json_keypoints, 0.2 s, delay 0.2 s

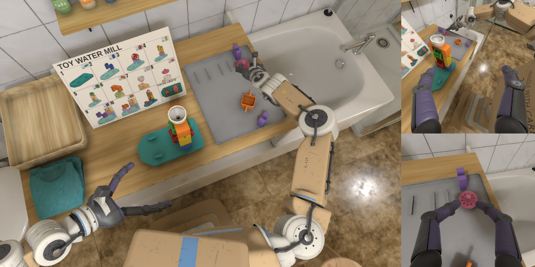R 654 -497 924, 74 -19 -65, -25 -97 -1, 28, tips 0 -22 146, 0 22 146. L 275 14 1215, 25 -82 -52, -89 -40 21, 126, tips 0 75 146, 0 -74 147. Base. Camera 141 -80 1880, 30 -12 -95, -37 -93 0
{"right": {"points": [565.6, -474.7, 1001.6, 660.5, -474.2, 924.4, 648.3, -520.4, 923.9], "thumb": [0.0, -22.5, 146.1], "index": [0.0, 22.0, 146.5]}, "left": {"points": [245.8, 112.0, 1276.9, 210.2, -15.5, 1229.7, 340.5, 43.1, 1199.3], "thumb": [0.0, 74.6, 146.0], "index": [0.0, -74.1, 146.5]}, "base": [0.0, 0.0, 0.000]}

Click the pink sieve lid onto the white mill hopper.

{"right": {"points": [567.4, -475.2, 998.3, 662.3, -474.9, 921.0, 650.0, -521.2, 920.6], "thumb": [0.0, -22.2, 146.0], "index": [0.0, 22.2, 146.5]}, "left": {"points": [245.4, 112.0, 1276.8, 209.8, -15.6, 1229.7, 340.2, 42.9, 1199.4]}, "base": [0.1, 0.0, 0.000]}
